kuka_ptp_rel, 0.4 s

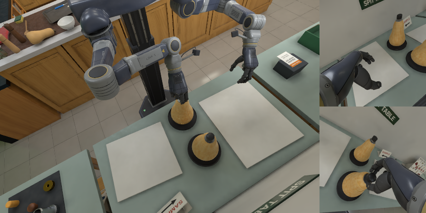R joints 9 98 -97 109 62 -98 116, 416 0 245, 0 0 -100, 96 -28 0, 36, tips 15 21 125, 24 72 126, 6 72 126, -10 42 63, -22 40 56. L joints 91 70 -85 105 90 -61 5, 440 309 217, -7 -35 -93, -98 18 0, 70, tips 15 -5 124, 24 -89 125, 6 -89 125, -10 -40 66, -21 -39 60. Torso joints 636. Base. Camera 757 -198 866, -48 11 -87, 45 88 -14

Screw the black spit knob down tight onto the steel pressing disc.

R: PTP_REL {A1 16.67, A2 0.47, A3 0.19, A4 7.41, A5 -3.61, A6 28.64, A7 -38.14}
R: GRIP(35.1)
R: SET_thumb({thumb_x 0.0, thumb_y 1.2, thumb_z 0.0})
R: SET_middle({middle_x 1.0, middle_y -0.1, middle_z 0.0})
R: SET_ring({ring_x 0.1, ring_y -1.8, ring_z 2.3})
R: SET_little({little_x -0.1, little_y -0.2, little_z 2.2})
L: PTP_REL {A1 0.03, A2 -0.10, A3 -0.07, A4 -0.14, A5 0.02, A6 0.03, A7 -0.20}
L: GRIP(69.6)
